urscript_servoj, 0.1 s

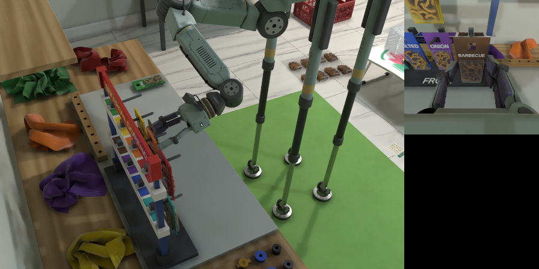R joints 11 108 -106 118 -149 93 115, 761 310 912, 95 3 -33, 3 -100 0, 57. Torso joints 601. Base. Camera 1017 1165 1742, -31 -67 -68, -91 41 0
servoj([0.1894, 1.8927, -1.8508, 2.0661, -2.5937, 1.6165, 2.0018])
rq_move(133)
set_torso([0.601])
set_base([0.000, 0.000, 0.0000])

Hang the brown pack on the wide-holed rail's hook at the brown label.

servoj([0.1889, 1.8880, -1.8531, 2.0529, -2.5999, 1.6061, 1.9940])
rq_move(136)
set_base([0.000, 0.000, 0.0001])
